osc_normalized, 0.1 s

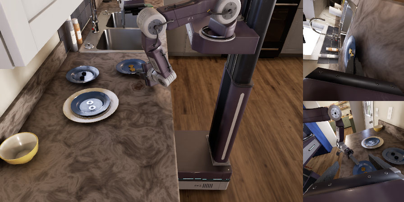R 419 -74 230, -9 88 -47, 100 7 -7, 110. L 401 63 27, 52 -77 -37, -21 30 -93, 4. Camera 317 1109 665, 1 -78 -62, -100 -2 0

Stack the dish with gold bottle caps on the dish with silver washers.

[0.000, 0.000, 0.000, 0.000, 0.000, 0.000, -1.00, 0.021, 0.049, 0.046, -0.019, -0.012, 0.041, 1.00]
